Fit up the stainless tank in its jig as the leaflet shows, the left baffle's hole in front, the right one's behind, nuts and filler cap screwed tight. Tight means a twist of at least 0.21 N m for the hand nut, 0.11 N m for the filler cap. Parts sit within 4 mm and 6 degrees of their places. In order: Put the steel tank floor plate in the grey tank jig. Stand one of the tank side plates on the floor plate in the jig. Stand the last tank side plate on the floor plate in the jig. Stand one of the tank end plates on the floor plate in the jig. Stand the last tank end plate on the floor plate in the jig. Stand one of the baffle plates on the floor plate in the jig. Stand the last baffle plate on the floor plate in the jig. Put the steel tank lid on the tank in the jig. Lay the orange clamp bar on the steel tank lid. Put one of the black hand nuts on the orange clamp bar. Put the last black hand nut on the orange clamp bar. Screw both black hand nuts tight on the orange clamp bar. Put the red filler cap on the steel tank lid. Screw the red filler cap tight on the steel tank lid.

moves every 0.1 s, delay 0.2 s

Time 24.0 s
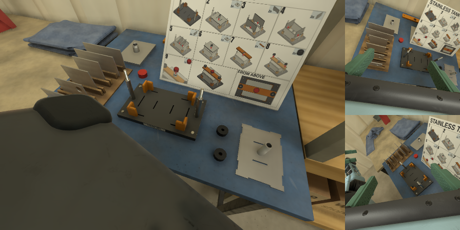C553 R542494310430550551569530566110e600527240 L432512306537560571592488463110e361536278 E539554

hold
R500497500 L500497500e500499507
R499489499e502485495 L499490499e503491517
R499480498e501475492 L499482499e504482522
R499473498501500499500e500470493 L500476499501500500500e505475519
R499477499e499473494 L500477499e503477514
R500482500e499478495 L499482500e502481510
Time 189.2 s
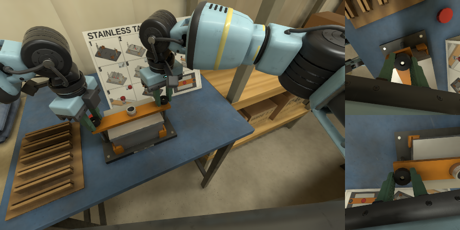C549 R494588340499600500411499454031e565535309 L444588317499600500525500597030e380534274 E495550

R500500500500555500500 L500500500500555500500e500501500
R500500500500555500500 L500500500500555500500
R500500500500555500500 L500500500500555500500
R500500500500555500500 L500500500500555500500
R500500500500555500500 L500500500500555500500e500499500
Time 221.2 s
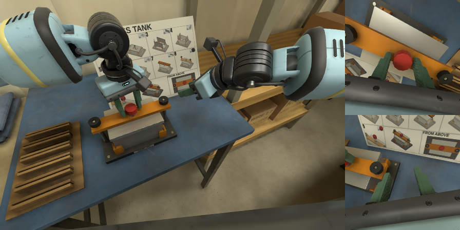C549 R512580347444568547565500576047e614533293 L469586329498600501428499431045e402536290 E495550

L500500500500445500500e499495499
L500500500500445500500
L500499500500445500500
L500500500500445500500
L500500500500446500500
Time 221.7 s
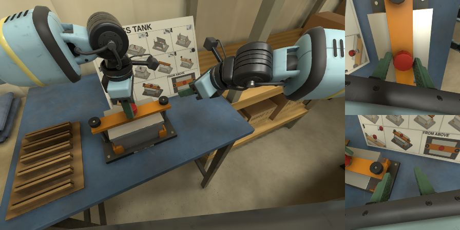C549 R512580347444568547565500576047e614533293 L469586329499600501522501402045e402535290 E495550

L500500500500446500500
L500500500500445500500e499495499
L500500500500445500500
L500500500500445500500
L500500500500445500500
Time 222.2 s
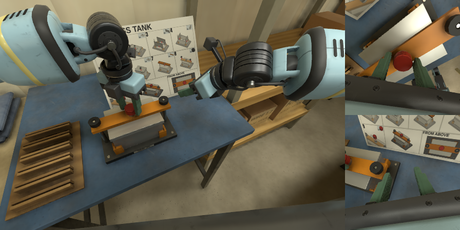C549 R512580346444568547565500576047e614533293 L469586328499600501595501468045e402534290 E495550

L500500500500445500500
L500500500500445500500
L500500500500445500500e500494499
L500500500500445500500
L500499500500445500500
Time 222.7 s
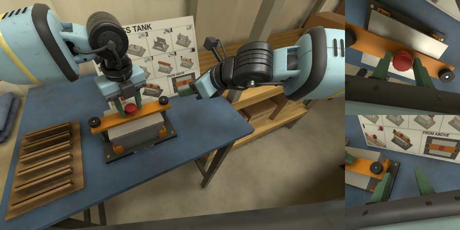C549 R512580346444568547565500576047e614533293 L469586328499600501576500564045e402532290 E495550

L500501500500445500500
L500500500500449499500
L500500500500468499500
hold
hold
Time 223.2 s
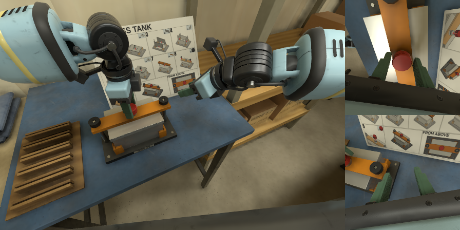C549 R512580347444568547565500576047e614533293 L469586329499600501490499600045e402530289 E495550

L501500500500500500460
L500500500500500500460
L500500500500500500460
hold
L500500501500504500500
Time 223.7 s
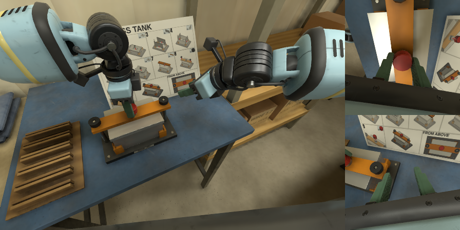C549 R512580347444568547565500576047e613533293 L469586328499600501486499599036e402530290 E495550

L500500501500523501500
L500500501500544501500e500500500
L499500501500554500500
L499500501501555500500
L499500501501555500500
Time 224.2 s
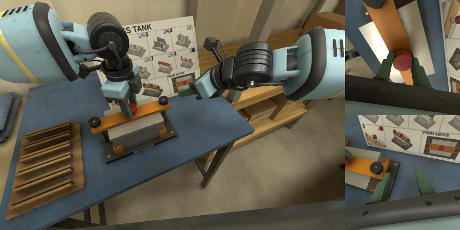C549 R512580347444568547565500576047e614533293 L469586328499600501529500596036e402531290 E495550

L500500501500555500500
L500500501501555500500e500500500
L500500501501555500500
L499500501500555500500
L499500501500555500500
